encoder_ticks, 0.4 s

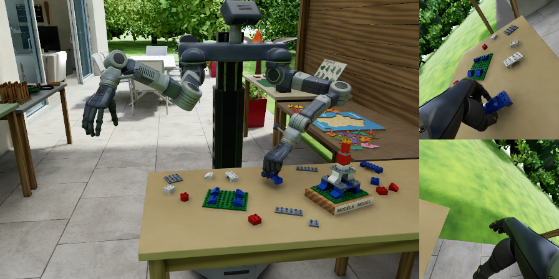R joints 11 85 56 65 -44 -89 -40, 562 -540 298, 0 0 -100, 91 -41 0, 96, tips 15 -12 123, 21 106 124, 4 106 125, -13 107 122, -28 104 102. L joints 45 76 -108 93 89 -38 -22, 473 81 46, 0 0 -100, -41 91 0, 15, tips 15 -26 124, 16 -67 125, 6 -44 68, -10 -40 60, -21 -40 54. Torso joints 519. Base. Camera 1658 -324 632, -94 12 -33, 12 99 0
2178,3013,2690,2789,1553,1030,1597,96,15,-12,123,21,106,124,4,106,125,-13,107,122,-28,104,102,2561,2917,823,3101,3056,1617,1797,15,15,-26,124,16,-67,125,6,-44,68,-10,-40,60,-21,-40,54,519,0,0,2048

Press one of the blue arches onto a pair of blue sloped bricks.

2178,3012,2690,2789,1553,1031,1597,96,15,-12,123,21,106,124,4,106,125,-13,107,122,-28,104,102,2446,2973,859,3123,2863,1594,2201,0,16,-38,121,17,-56,122,6,-44,64,-10,-41,56,-21,-41,52,519,0,0,2048
